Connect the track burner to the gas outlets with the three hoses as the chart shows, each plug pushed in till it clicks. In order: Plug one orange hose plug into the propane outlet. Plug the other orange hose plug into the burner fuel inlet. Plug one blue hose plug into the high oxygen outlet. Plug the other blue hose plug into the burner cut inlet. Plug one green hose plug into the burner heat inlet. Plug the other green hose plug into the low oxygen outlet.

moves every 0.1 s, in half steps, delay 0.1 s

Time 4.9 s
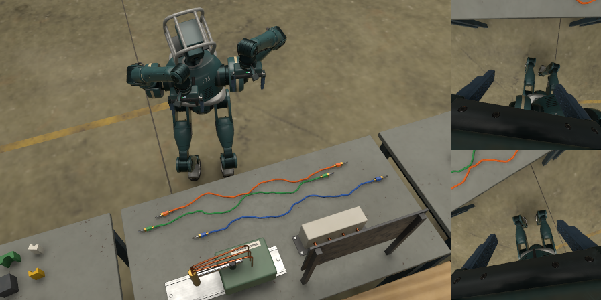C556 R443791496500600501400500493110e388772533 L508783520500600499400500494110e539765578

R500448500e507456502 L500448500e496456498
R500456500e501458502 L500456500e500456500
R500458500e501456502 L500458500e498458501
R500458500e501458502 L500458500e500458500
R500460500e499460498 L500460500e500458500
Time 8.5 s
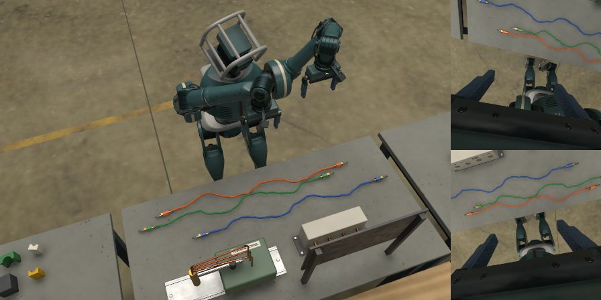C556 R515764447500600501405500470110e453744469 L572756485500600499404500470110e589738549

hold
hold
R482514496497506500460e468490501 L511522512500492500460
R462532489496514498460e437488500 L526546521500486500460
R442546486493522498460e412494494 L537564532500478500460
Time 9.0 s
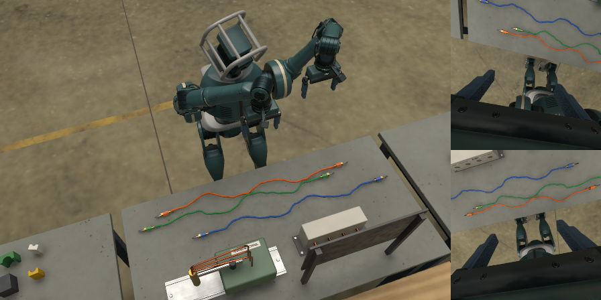C556 R514765446499600500404499471105e451743469 L573758486500600499405500468107e591738550

R430554483492528499460e406502491 L543576537499474498460
R424558482492530499460e405506494 L546584541499472498460
R424558482492528499464e410512498 L547584542499472498462
R425558481492528499500e417514503 L549584541500472500500e538556554
R423558481492530499500 L549584541500472500500e528554557
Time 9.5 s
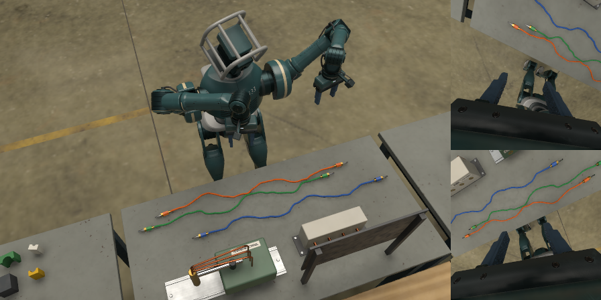C556 R496780442500600493400500495060e426744467 L585779495501600498415500447062e603750564

R423560481493530500500 L547582542500472500500e519550558
R424560482491528502500e429530499 L547582542499470498500e515550559
R424560482492528503500e434534500 L549584541499470498500e511552557
R424560482492528503500e438532507 L549584541502472499500e501544557
R423560481492528503500e441530512 L547584542502472499500e494540555
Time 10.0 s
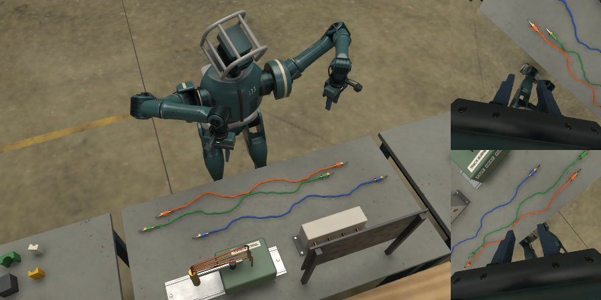C556 R476796437497599485402500522042e406750468 L597802506501600498432499427042e609765579

R424560482492530503500 L545584543500472497500e488534554
R424562482492530503500 L547584542499472498500e479520551
R424562482491528504500e448546507 L547584539500470500500e471502545
R422562484491528504500e448554504 L547588535500468497500
R422564484494528505500e450564500 L544590525501468494500
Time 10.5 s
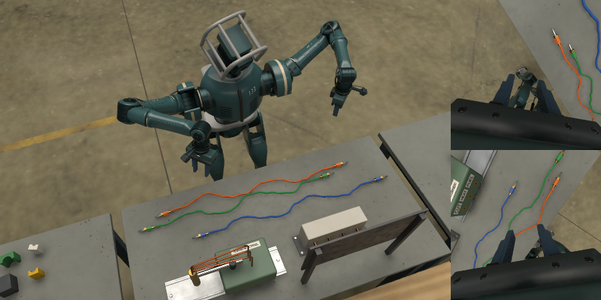C556 R455813432489597480412500547042e391760471 L610825517502600498453499412042e604772593

R425564484494530505500e455562504 L538586507498466491500
R427566483492530506500e460556510 L530582490497466490500
R426566486493528508500e463560511 L518572471498466487500
R426566486495528506500e466562511 L511564454498466484500
R429568486495528506500e468564511 L502554436497468480500
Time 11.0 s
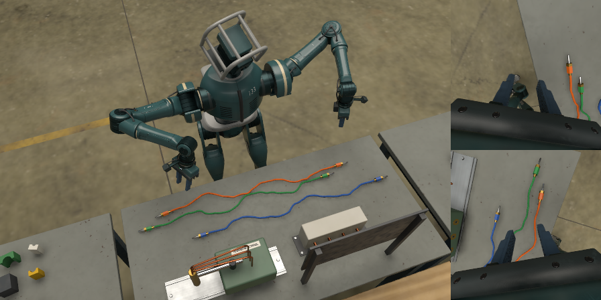C556 R435830428479595477427500569042e379777472 L619847517510599498483500402042e607773591

R432570486495528506500e474556512 L495546424499470478500e568610421
R442572489495526506500e481550512 L490538417500474480500e567656409
R450570490495522506500e486540508 L489534416500474480500e544676399
R454576492496522508500e492536503 L486532415501474479500e516668382
R457584493498522507500 L482532410503474478500e495640368
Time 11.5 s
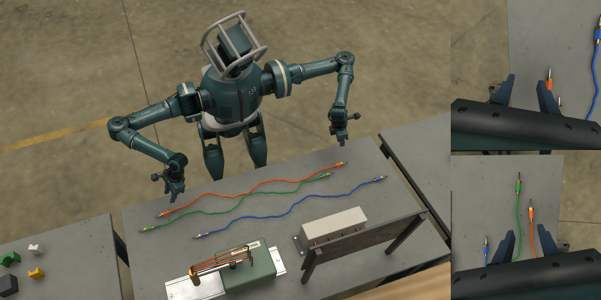C556 R418849424468593480446500584042e372791475 L617859497527596503510500400042e622804569

R465576494498518504500 L483526418504478479500e485588378
R475556497498514504500e500520497 L486520438502482483500e484544409
R486532498497508502500 L492512466500490490500
R496514501
L500500500500500500500
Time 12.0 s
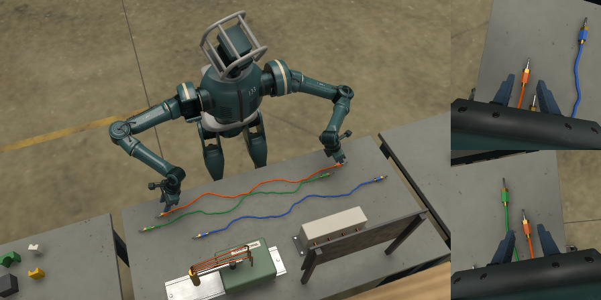C556 R410866423461591483459500591042e372797475 L613865479541591512528500404042e620826542

L500500500
hold
R500500500500500500496 L500502500500500500496
R498524497 L506524501e502494506
R495556494 L512556503500502500500e502496513
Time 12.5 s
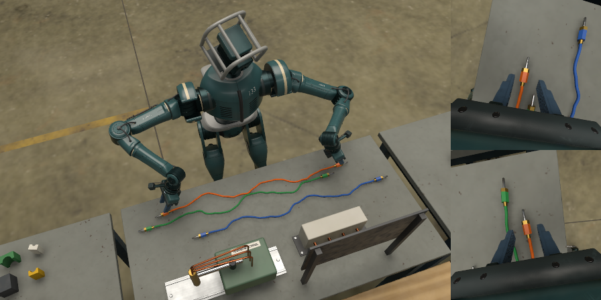C556 R410866423461591483459500591040e372797475 L614866479541591512528500404041e620826542

R495562494e509520486 L514564502e501502512
R496548495e506518491 L510550503
R498534497500500500500e504512492 L506534501
R496528498 L504530502
R497520500 L503522500
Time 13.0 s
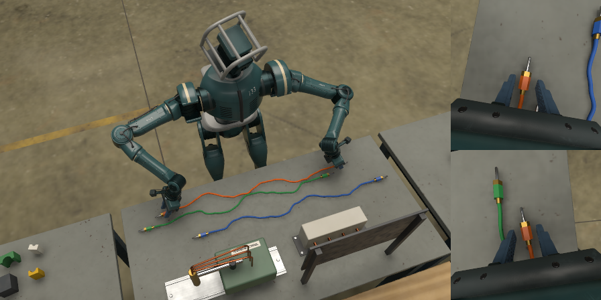C556 R409879422461591483460500592038e374800472 L616878480541591511527500404038e620827544

hold
hold
R500500500500500500462 L500500500500500500462
L500500500
hold
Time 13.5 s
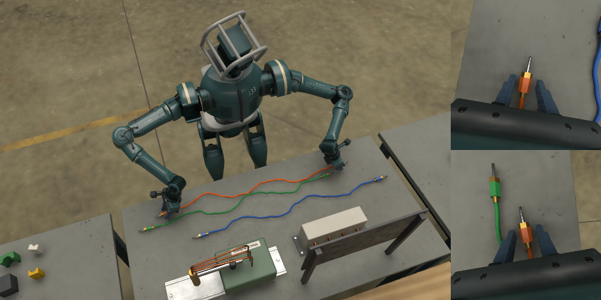C556 R409882422461591483460500592033e374801471 L616881480541591511527500404033e619827545

hold
L500498500
R506484495500494500500 L496482495500508500500
R516462491500484500500 L495458486500516500500
R525444486500474500500 L490442477501526502500
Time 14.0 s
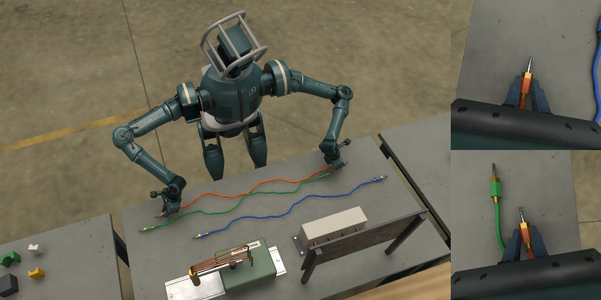C556 R409881421461591482458500591019e374801471 L616880479541591511525500403019e620827544

R534440482500468500500 L487436470501532502500
R543450477500466500500 L482446463500536500500
R549466473500464500500 L480466457500538500500
R554484472500464500500 L478484454500538500500
R558494471500464500500 L475492451498536501500
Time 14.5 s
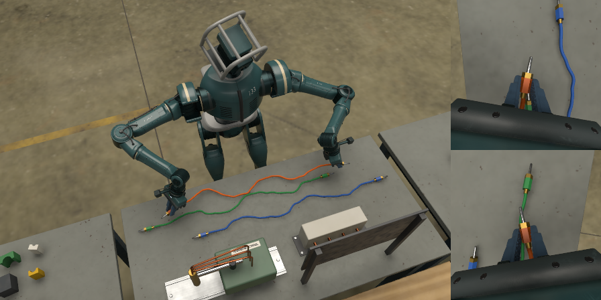C556 R419868416468591472434500575019e375798470 L613866471542591499496501400019e620824540

R559498472500464500500 L474498452498536501500
R558500471500464500500e528486471 L474500452500538500500
R558500471500464500500 L474500452500538500500
R559498472500464500500 L473500451498538501500
R559498472500464497500 L474498452498536501500
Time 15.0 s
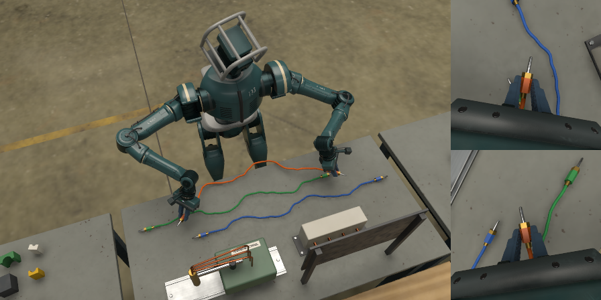C556 R434867408479591463413500549018e383795462 L606865458539591484462500407019e618826533

R559500472500464497500 L474500452500536500500
R559500472500464500500 L473500451500536500500
R561500474500462500500 L473500451500538500500
R559500475500462500500 L472500453498538501500
R558498474500464500500 L472500453498538501500
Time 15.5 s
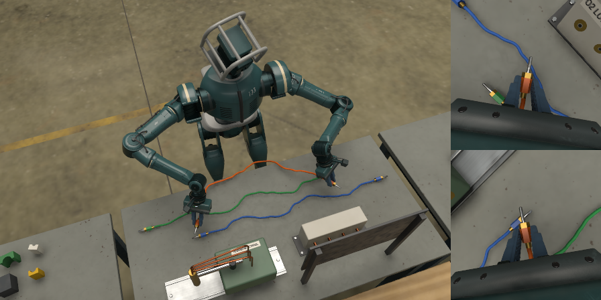C556 R451867401493591459402500517018e390794456 L598865445531591472433501426019e616827526

R559500472500464500500 L473500451500536500500
R560502470500464500500 L474502449500536500500
R559506465499466498500 L473504445498538501500
R558506464499468498500 L475508441498538501500
R547506469500474500500 L480508447500530500500
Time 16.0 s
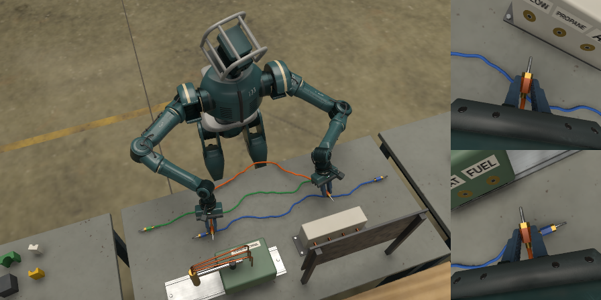C556 R466868393507591459401500484018e399795450 L591866431520591463412500453019e613827519

R535506476500480500500 L487506460500522500500
R520502487 L492504476500514500500
R509500496500496500500
hold
hold
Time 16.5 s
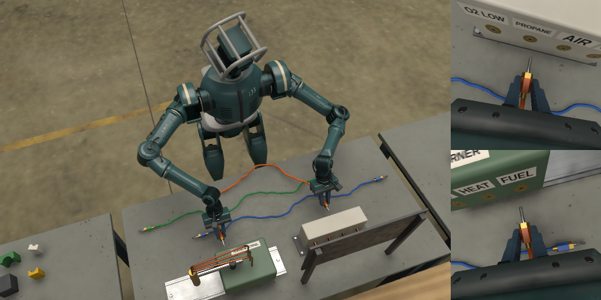C556 R475869388513591460405500469018e406796447 L588867422513591460405500470019e609827513

hold
hold
R498500501
R497500502
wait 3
R500500477497500500500 L514500485498502501500
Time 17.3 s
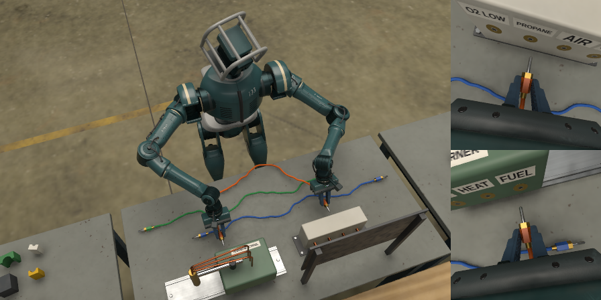C556 R474869388513591460405500469019e405796447 L588867422513591460405500470019e610827513

R499500458 L524500472498504501500
R501500462497500500500 L521500471
R505498476 L510500480
R506498485 L504500485
R505498486 L504500485499500498500
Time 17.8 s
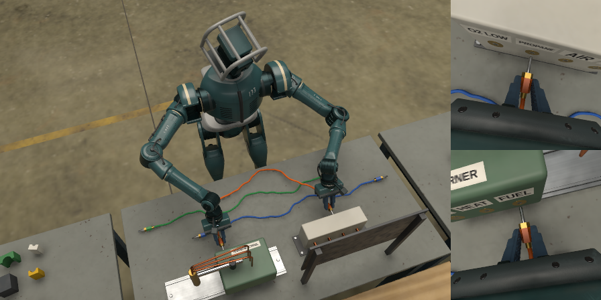C556 R475869381513590458405500469018e408797445 L592868417512591459404499471019e608827511

R505500484 L504500482
R505500481 L504500479
R507500477 L506498475
R509500473 L508498471
R510500467 L510500467
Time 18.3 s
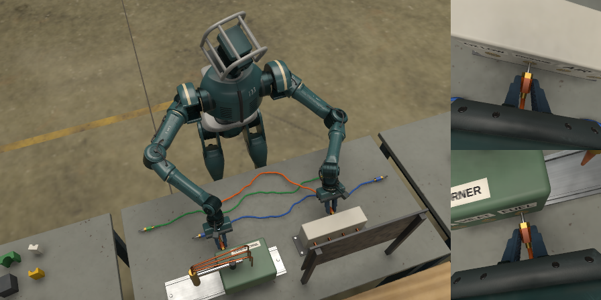C556 R476869377513590459405500470018e412798444 L593868412512591460404500471019e606826507

R510500467 L509500466
R511502464 L509500466
R508502474 L506500475
R503502488 L503498488
R502502496 L499498496
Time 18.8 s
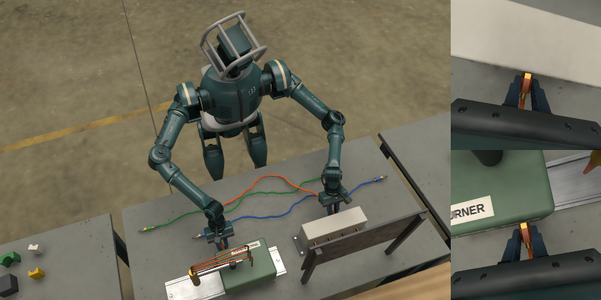C556 R477868373513591460405500470019e417799443 L595868408512591461404500471019e603825503

R501502502 L498498501
R499500506 L496498505
R499500506 L496498505
hold
hold
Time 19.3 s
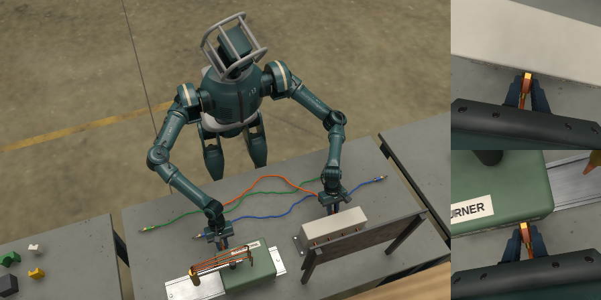C556 R477869373513590458405500470019e415799443 L595868408512590459404500471019e604825504

R499500506500500500523 L496498505500502500523
hold
hold
hold
hold
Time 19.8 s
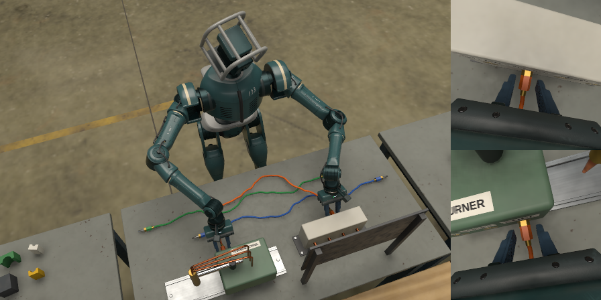C556 R477869373513590458405500470041e415799443 L594867409512590459404500472041e604825505

hold
R498488504500502500500 L499486506500496500500
R494464512501506502500 L498464514501492502500
R490450520503514500500 L504446522501486502500
R485450524502526499500 L515444534500476500500
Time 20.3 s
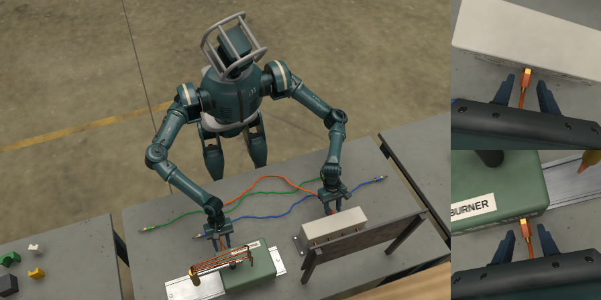C556 R476864375512590458404500473042e413797444 L594863411513591460405500468042e605824505

R483464520500534500500 L533458537500468500500
R483480518500536500500 L546480538500464500500
R484492515502536499500e504480502 L554498535502464499500
R484498515502536499500e506484501 L554504535502464499500
R484498515500534500500 L554504535501464502500
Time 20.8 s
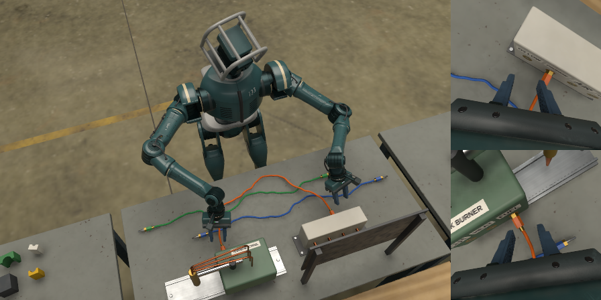C556 R472857380499590457400501504042e412791445 L605856421525591466419500441042e610821511

R484502515500534500500 L554502535500464500500
R482502513500536500500 L554502535500464500500
R482504513500536500500 L554504535500464500500e508506517
R482502513500536500500 L555504536500464500500
R484504515502536499500 L554504535502464499500
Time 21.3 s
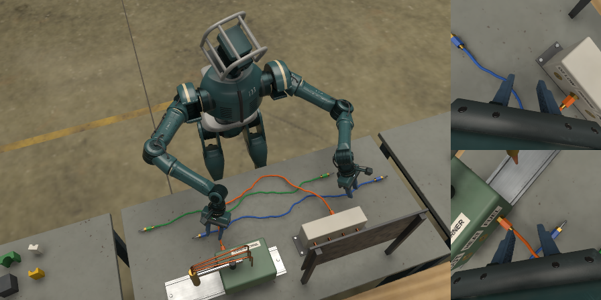C556 R467858384485590460407500536042e413789445 L619856430534591475443499418042e613821516

R484504515502536499500 L552502536502464499500
R484504515500534500500 L552502536500464500500
R484504515500534500500 L552502536500464500500
R484506515500536500500 L552504536500464500500
R484508515500536500500 L552504536500464500500
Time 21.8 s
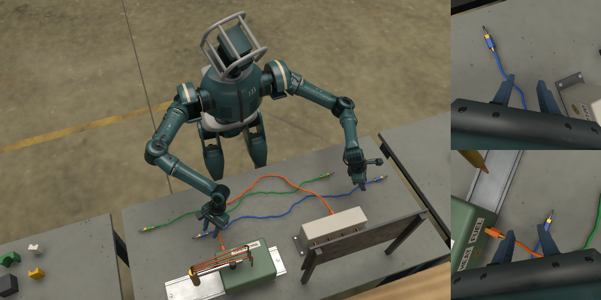C556 R463858388473590467423501564042e415790444 L633857440540591489474500404042e615820520

R483508518500536500500 L552508536500464500500
R483510518502536499500 L552510539502464499500
R483512518502536499500 L552514539502464499500
R485518519500534500500 L552520539500464500500
R485524519500534500500 L553528540500464500500
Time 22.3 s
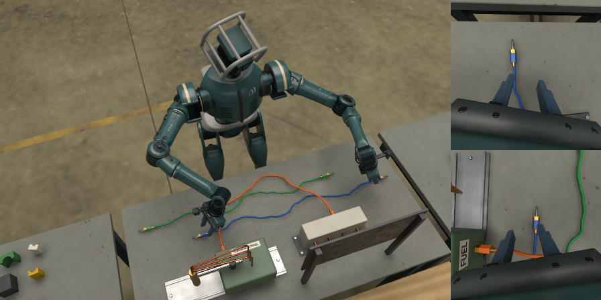C556 R458861392464591478449501586042e416791443 L647860450542591503507500400042e616820523

R485526519500532500500 L546530538500468500500
R488522514500526500500 L535524529500476500500
R492514509500516500500 L522514519500486500500
L510506507500494500500
R498502501
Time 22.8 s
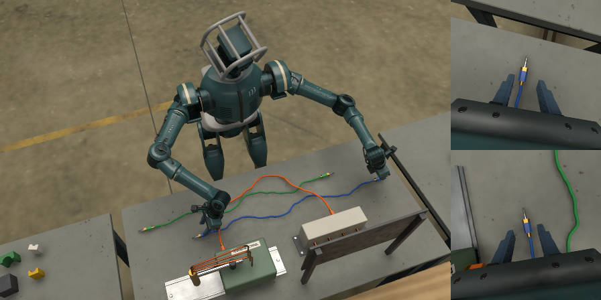C556 R455866396460591486469501595042e417794443 L657866458540591512529500404042e617821524

hold
hold
hold
R495534496502500499496 L506532505502500499496
R491564494503500500500 L513562510
R491564494 L512562509
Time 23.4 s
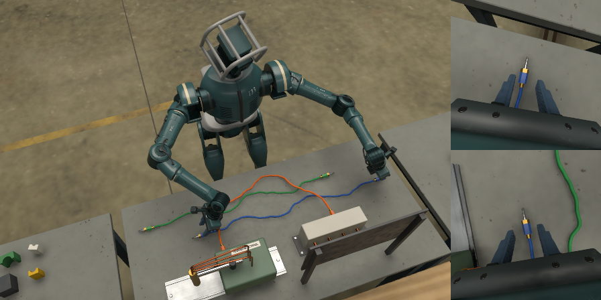C556 R454871396460591487469500595038e417796443 L658870458540591513529500404038e617822524

R495542496e506516498 L507542502
R494530499e506508498 L504530502
R496526498 L504526502
R499516498 L503516500
R500506500 L500506500
